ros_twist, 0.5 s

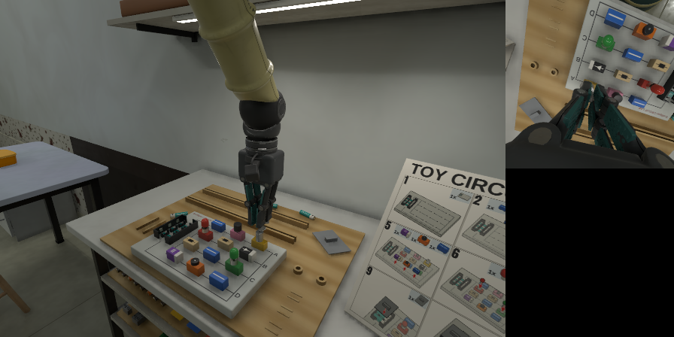R 698 -556 917, -1 0 -100, 42 91 -1, 7. Camera 197 -602 1213, 93 12 -35, 13 -99 1

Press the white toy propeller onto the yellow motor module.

twist: {linear: {x: -0.002, y: -0.001, z: -0.014}, angular: {x: 0.00, y: 0.00, z: 0.00}}
gripper: {position: 0.000}
